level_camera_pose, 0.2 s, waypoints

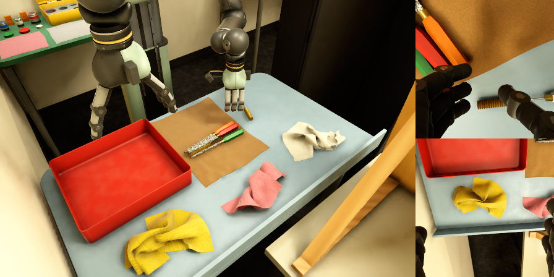R -148 351 420, 0 100 0, 80 0 60, 126, tips 0 -75 145, 23 74 147, 0 74 147, -23 74 147. L 79 634 815, 0 100 0, -4 0 100, 29, tips 0 24 145, 23 -23 147, 0 -22 147, -23 -23 146. Base. Camera 714, -1 70 71, 100 2 0
R463588355500600500580500560126t500500500i500500500m500500500r500500500 L520658454500600500496500600029t500500500i500500500m500500500r500500500 B500500500

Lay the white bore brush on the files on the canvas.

L521658458500600500512500599031i500499500m500499500
